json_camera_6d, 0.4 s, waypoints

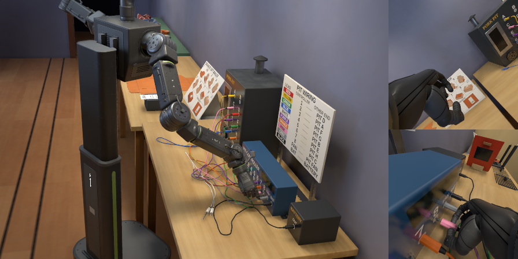R 251 271 1735, 35 74 58, 24 52 -82, 3, tips 15 27 90, 17 48 92, 6 38 53, -8 36 46, -19 35 42. L -250 -390 2338, 28 84 47, -93 35 -7, 13, tips 14 -22 90, 14 -58 92, 5 -37 62, -8 -34 55, -18 -33 50. Base. Camera 994, 5 -91 -42
{"right": {"position": [0.251, 0.271, 1.735], "rotation": [0.906, -0.423, -0.004, 0.241, 0.523, -0.818], "gripper": 0.003, "thumb": [0.015, 0.027, 0.090], "index": [0.017, 0.048, 0.092], "middle": [0.006, 0.038, 0.053], "ring": [-0.008, 0.036, 0.046], "little": [-0.019, 0.035, 0.042]}, "left": {"position": [-0.250, -0.390, 2.338], "rotation": [0.225, 0.419, -0.880, -0.934, 0.349, -0.073], "gripper": 0.013, "thumb": [0.014, -0.022, 0.090], "index": [0.014, -0.058, 0.092], "middle": [0.005, -0.037, 0.062], "ring": [-0.008, -0.034, 0.055], "little": [-0.018, -0.033, 0.050]}, "base": [0.000, 0.000, 0.000]}

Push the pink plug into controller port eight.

{"right": {"position": [0.255, 0.272, 1.735], "rotation": [0.905, -0.426, -0.003, 0.242, 0.520, -0.819], "gripper": 0.000, "thumb": [0.017, 0.036, 0.087], "index": [0.017, 0.040, 0.087], "middle": [0.005, 0.038, 0.053], "ring": [-0.008, 0.036, 0.046], "little": [-0.018, 0.035, 0.042]}, "left": {"position": [-0.250, -0.390, 2.338], "rotation": [0.225, 0.420, -0.879, -0.934, 0.348, -0.073], "gripper": 0.013, "thumb": [0.014, -0.021, 0.090], "index": [0.014, -0.058, 0.092], "middle": [0.005, -0.036, 0.062], "ring": [-0.008, -0.034, 0.055], "little": [-0.018, -0.033, 0.050]}, "base": [0.000, 0.000, 0.000]}
